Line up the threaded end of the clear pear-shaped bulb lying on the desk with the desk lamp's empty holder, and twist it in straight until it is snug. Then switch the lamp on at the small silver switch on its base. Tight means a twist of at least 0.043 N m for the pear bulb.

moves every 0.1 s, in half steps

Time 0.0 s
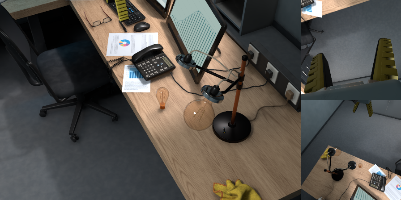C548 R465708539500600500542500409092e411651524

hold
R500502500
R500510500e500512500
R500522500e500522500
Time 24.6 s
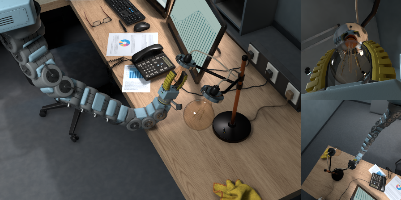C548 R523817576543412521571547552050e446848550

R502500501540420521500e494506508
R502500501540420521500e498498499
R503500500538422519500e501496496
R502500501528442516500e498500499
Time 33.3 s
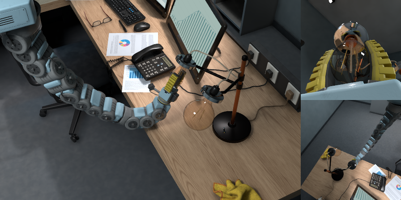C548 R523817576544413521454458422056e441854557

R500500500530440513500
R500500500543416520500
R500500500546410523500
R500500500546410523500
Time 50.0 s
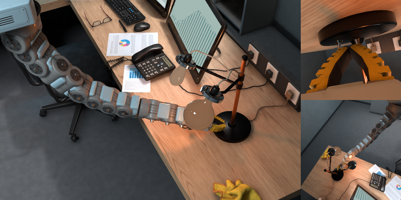C548 R573876548587547513485500599000e461835545

R447474507501500498540e440532522
R438466505501500498540e437524530
R430462499501500498540e434516540
R421464495501498498540e433510544
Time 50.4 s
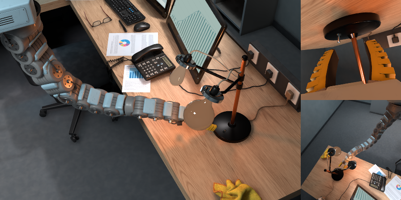C548 R559868549587547513486500599068e447840552

R419464488500500500524e434508540
R445474490e457504523
R481490498e484502508
Re497500500
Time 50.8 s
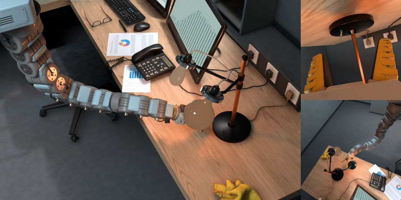C548 R547863548587547512486500599092e437841558

hold
hold
hold
hold
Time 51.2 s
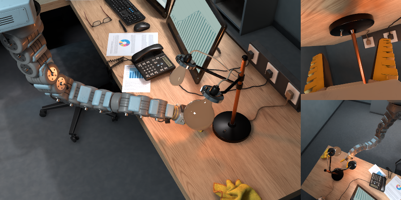C548 R547863548587547512486500599092e437841558

hold
hold
hold
hold
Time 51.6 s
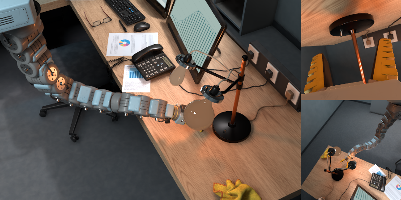C548 R547863548587547512486500599092e437841558

hold
hold
hold
hold
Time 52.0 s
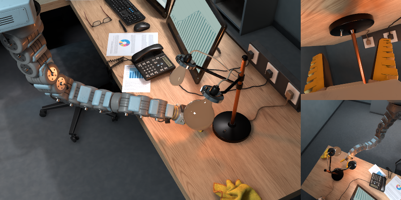C548 R547863548587547512486500599092e437841558

done
